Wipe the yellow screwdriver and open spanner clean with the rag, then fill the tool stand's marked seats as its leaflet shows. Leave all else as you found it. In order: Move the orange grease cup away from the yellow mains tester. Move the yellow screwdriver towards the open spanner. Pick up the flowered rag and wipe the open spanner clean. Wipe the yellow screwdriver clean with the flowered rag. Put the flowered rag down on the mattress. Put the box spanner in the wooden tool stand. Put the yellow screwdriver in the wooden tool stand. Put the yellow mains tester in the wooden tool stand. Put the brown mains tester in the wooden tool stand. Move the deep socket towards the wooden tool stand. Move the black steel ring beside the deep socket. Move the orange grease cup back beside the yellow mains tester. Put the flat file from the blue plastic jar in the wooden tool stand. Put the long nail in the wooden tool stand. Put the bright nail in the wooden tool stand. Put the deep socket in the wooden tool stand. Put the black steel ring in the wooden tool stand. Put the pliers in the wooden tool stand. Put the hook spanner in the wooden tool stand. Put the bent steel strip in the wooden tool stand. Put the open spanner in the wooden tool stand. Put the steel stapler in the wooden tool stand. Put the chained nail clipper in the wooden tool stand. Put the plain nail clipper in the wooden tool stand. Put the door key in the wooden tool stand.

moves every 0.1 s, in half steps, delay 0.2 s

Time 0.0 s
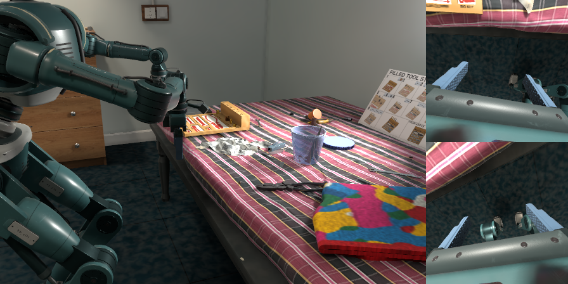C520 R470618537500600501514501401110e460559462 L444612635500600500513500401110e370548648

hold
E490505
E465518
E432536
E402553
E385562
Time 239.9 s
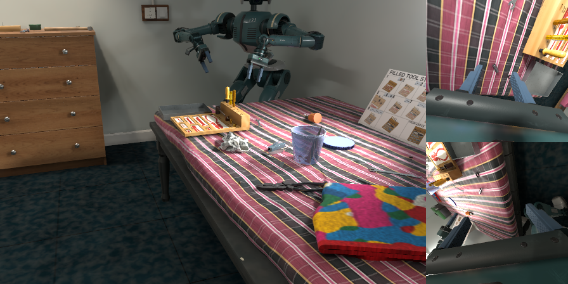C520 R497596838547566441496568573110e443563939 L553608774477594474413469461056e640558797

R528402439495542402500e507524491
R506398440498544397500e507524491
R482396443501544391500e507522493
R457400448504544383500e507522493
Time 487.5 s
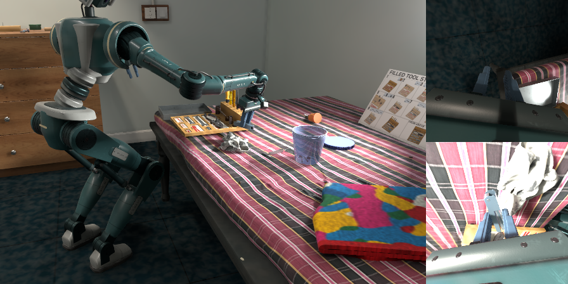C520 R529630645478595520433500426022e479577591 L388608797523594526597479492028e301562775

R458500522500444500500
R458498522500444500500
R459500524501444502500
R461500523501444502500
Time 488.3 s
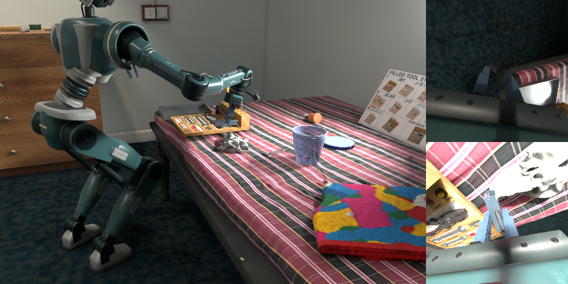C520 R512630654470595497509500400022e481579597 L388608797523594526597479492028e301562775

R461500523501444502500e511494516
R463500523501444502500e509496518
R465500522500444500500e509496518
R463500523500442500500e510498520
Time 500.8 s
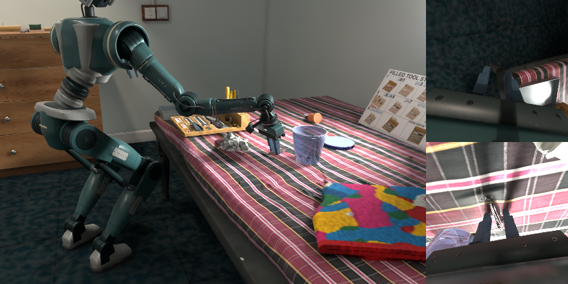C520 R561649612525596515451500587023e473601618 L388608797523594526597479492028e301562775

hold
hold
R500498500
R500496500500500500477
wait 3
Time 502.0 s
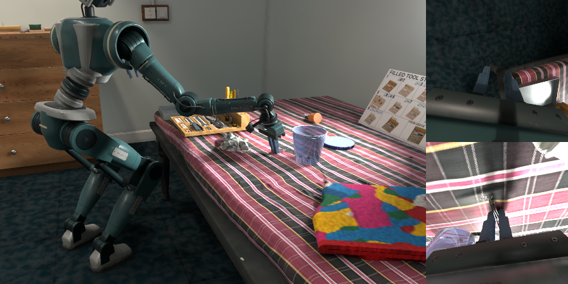C520 R561648612525596515451500587009e473601618 L388608797523594526597479492028e301562775

E596500
E614500
E613500
E594500
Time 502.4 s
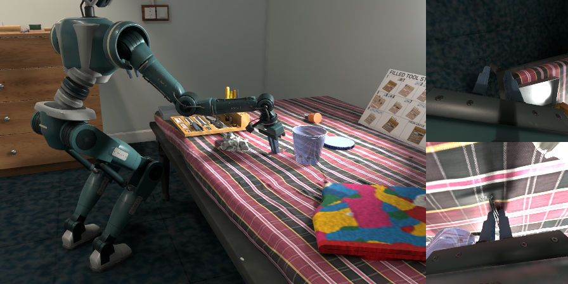C520 R561648612525596515451500587009e473601618 L388608797523594526597479492028e301562775

E560500
hold
hold
hold
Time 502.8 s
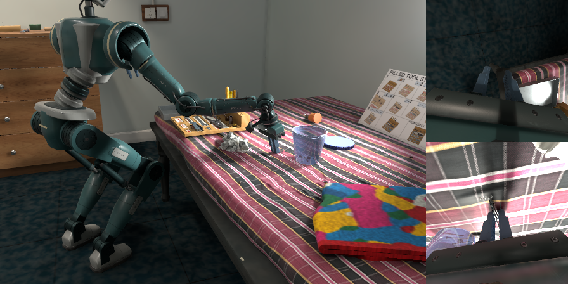C520 R561648612525596515451500587009e473601618 L388608797523594526597479492028e301562775

hold
hold
hold
R490468498498500499500
R480438495499496497500
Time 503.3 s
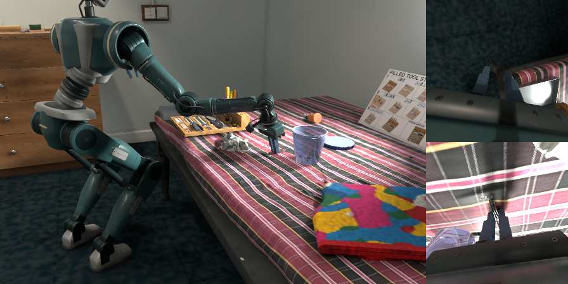C520 R561648612525596515451500587009e473601618 L388608797523594526597479492028e301562775

R473436507500482500500
R464448526501464503500
R458462540502450501500
R454472549502444501500
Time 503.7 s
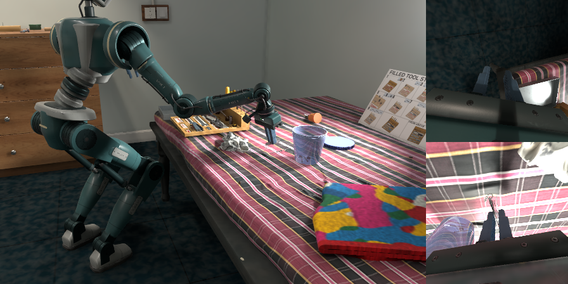C520 R555636614524596517439501579009e470603617 L388608797523594526597479492028e301562775

R452484553499440502500
R450490552499440502500
R449496554502440501500e483512490
R449500554502440501500e484510486
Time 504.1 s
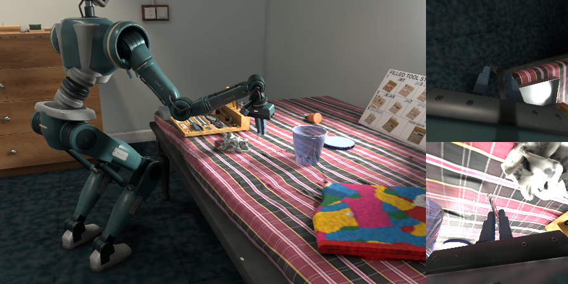C520 R544631624514596525411501546009e467606616 L388608797523594526597479492028e301562775

R449500554502440501500e486504472
R449500554502440501500e489494451
R448500551502440501500e495484443
R448500551502440501500e501476444
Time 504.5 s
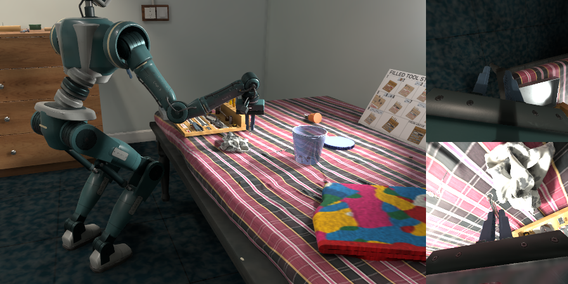C520 R533631636502596529400501503009e463607610 L388608797523594526597479492028e301562775

R448500551502440501500e509470447
R447500551501440503500e515462452
R449500550501442503500e523456458
R449500550502442501500e528452467
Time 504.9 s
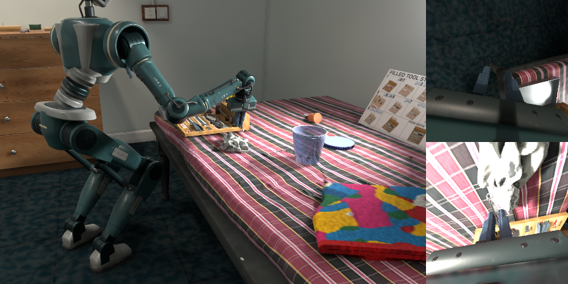C520 R522631647488596527409501458009e465601598 L388608797523594526597479492028e301562775

R449500550502440501500e533448475
R449498550502440501500e535450490
R450500548502442501500e530472511
R452500549502442501500e527484523
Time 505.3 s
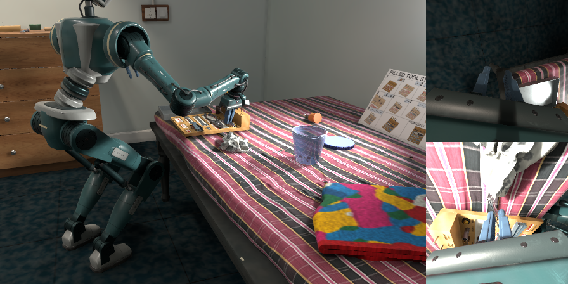C520 R512631657479596520432500427009e470593594 L388608797523594526597479492028e301562775

R453500547502440501500e528488530
R453498547500440500500e528488535
R453498547500442500500e526492540
R453498547502442501500e525490542
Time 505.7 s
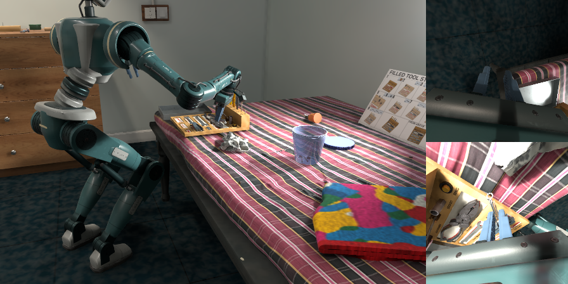C520 R500631668472596507477500403009e478587600 L388608797523594526597479492028e301562775

R453500547502442501500e525490546
R454500548500442500500e523492552
R454500548500442500500e523488556
R454500548500442500500e522484558
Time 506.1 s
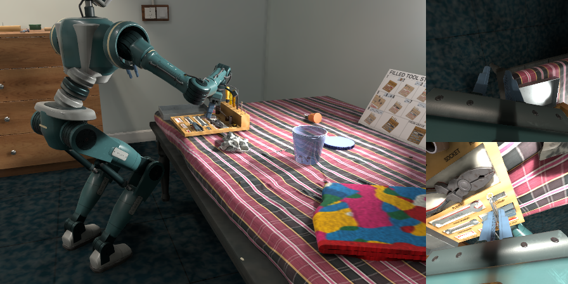C520 R491631677471596496516500401009e482586607 L388608797523594526597479492028e301562775

R457500547502442501500e519484559
R457498547502442501500e515488564
R456498548500442500500e515482568
R456500548500442500500e514474570
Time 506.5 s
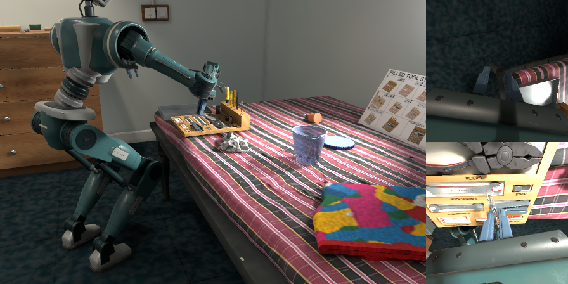C520 R480631689477596482562501421009e487582624 L388608797523594526597479492028e301562775

R457500547500442500500e506482570
R457500547500442500500e500482572
R458500549502442501500e498482574
R459498552502442501500e495476575
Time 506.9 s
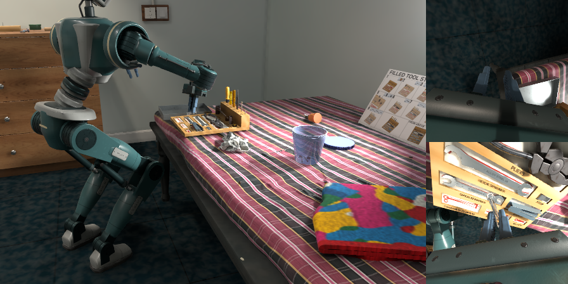C520 R470631699487595473590500456009e489578640 L388608797523594526597479492028e301562775

R458498549500442500500e488480576
R458498549500442500500e479490572
R457500551500442500500e477484571
R460504550502446501500e479476567
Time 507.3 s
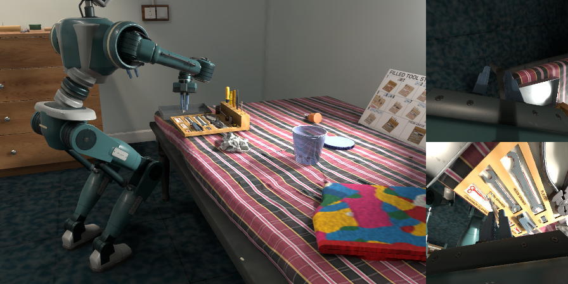C520 R462631709498595470600500494009e487574652 L388608797523594526597479492028e301562775

R470520537502460501500e480490548
R483532523500476500500
R493524510500488500500
hold
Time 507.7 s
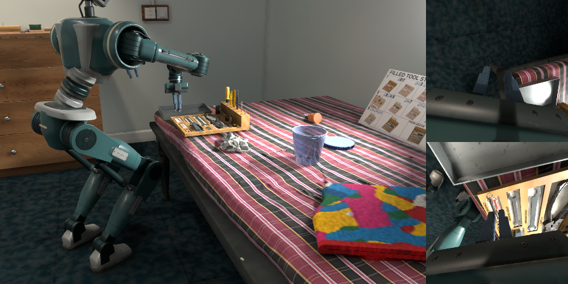C520 R455634718508595471596500529009e482571666 L388608797523594526597479492028e301562775

R500502500
hold
R501502498
R502512490500502500500
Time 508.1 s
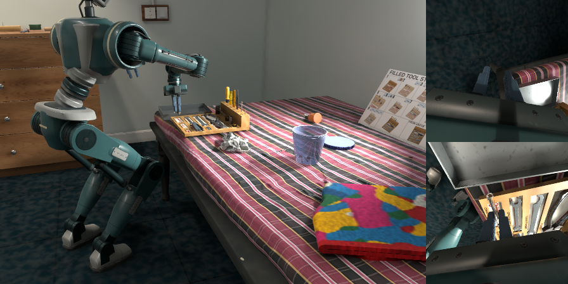C520 R454636719509595472594500533009e481572668 L388608797523594526597479492028e301562775

R506524481500504500500
R508522477
R508514477
R508508477
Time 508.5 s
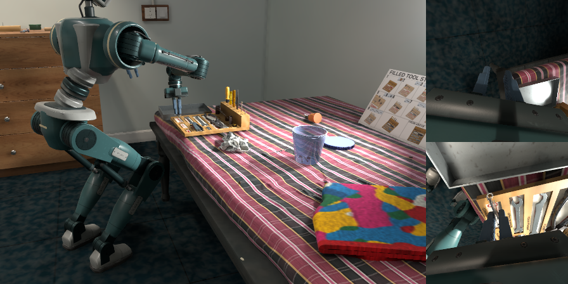C520 R455640716509595472595500531009e482574665 L388608797523594526597479492028e301562775

R506508476
R505506485
hold
hold
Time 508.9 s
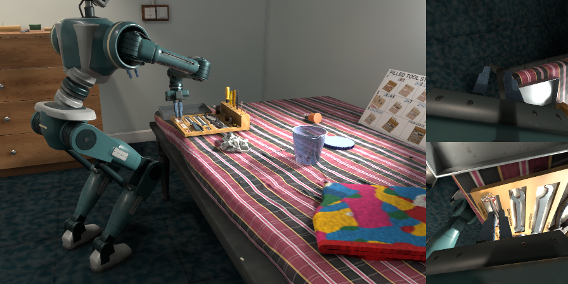C520 R457642711509596472595500531009e484575661 L388608797523594526597479492028e301562775

hold
R500500500
R500504496
R501506492
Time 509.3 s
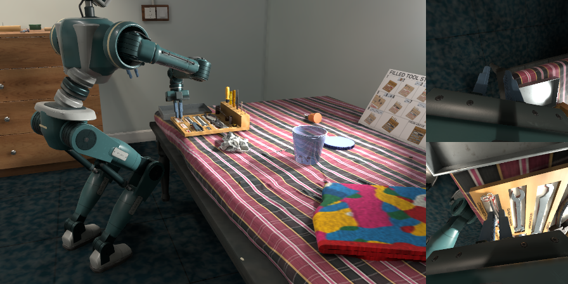C520 R457642711509595472595500531009e484575661 L388608797523594526597479492028e301562775

R503508493
R502510496
R501512498
R500500500500500500510
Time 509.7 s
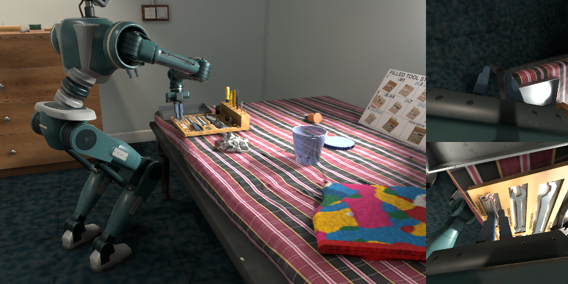C520 R457643710509595472595500531009e484575659 L388608797523594526597479492028e301562775

R500500500500500500509
hold
hold
hold
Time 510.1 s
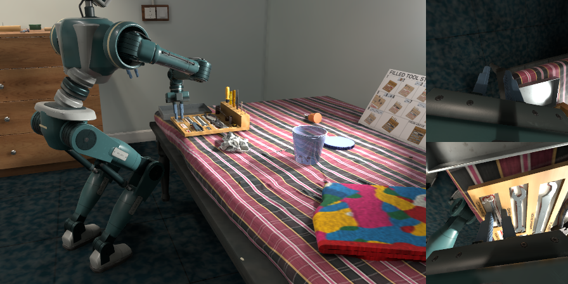C520 R457643710509595472595500531017e484575659 L388608797523594526597479492028e301562775

hold
R502470501
R506442496500498500505
R523442478503490503500
R548460456504480506507
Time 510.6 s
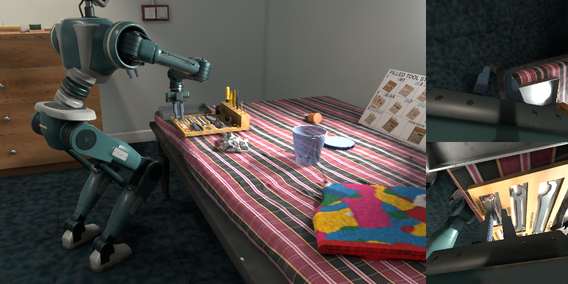C520 R457641710509595472595500531018e485575659 L388608797523594526597479492028e301562775

R568478436506472507500
R578488425506468507506
R582492421506466507500
R583494423507466508506e513462388
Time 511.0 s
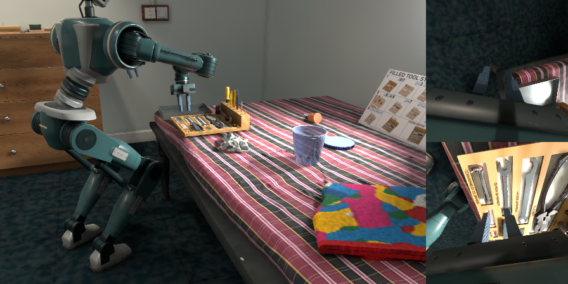C520 R467631701509597476590502544028e491568646 L388608797523594526597479492028e301562775

R583494423507466508500
R582492421507464508506
R582494421507464508500
R582494421506466507506
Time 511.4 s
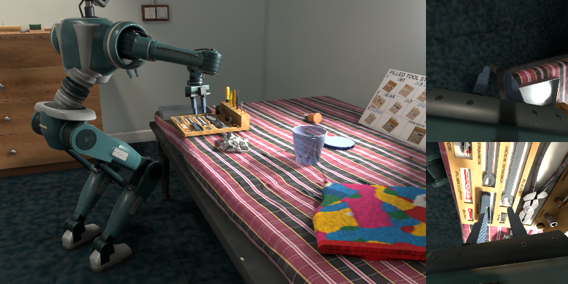C520 R487629682509598485573504568044e494559615 L388608797523594526597479492028e301562775

R582494421506466507500
R581492422507464508506
R584492421507464508500
R582494421506464507506
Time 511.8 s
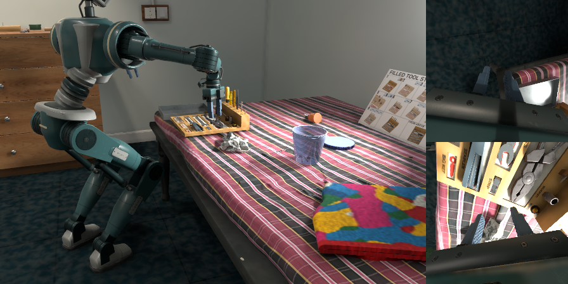C520 R503628667506599491555504583052e490555599 L388608797523594526597479492028e301562775

R582494421506464507500
R575492426506468505500
R545496454505480502500
R516498485502492501500
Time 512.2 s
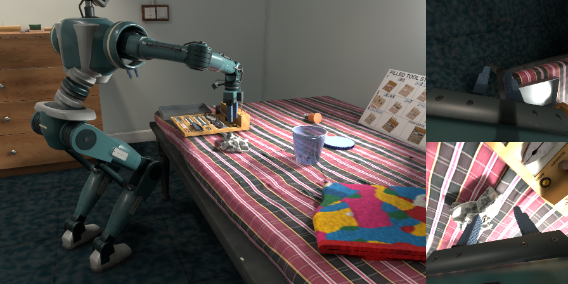C520 R523626647501600498528502596064e483551587 L388608797523594526597479492028e301562775

hold
R499500502
hold
hold
